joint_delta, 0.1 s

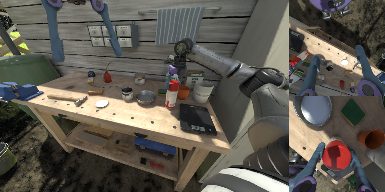R joints 95 70 -76 97 -91 103 -145, 487 -445 158, 14 -2 -99, -15 -99 0, 65. L joints 143 -2 -99 65 143 -103 69, 373 -55 382, 0 0 -100, 0 100 0, 100. Torso joints 186. Camera 118 -44 416, 73 -41 -54, -49 -87 0

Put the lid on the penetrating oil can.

R492504499506498492502488 L500501500501500501500500
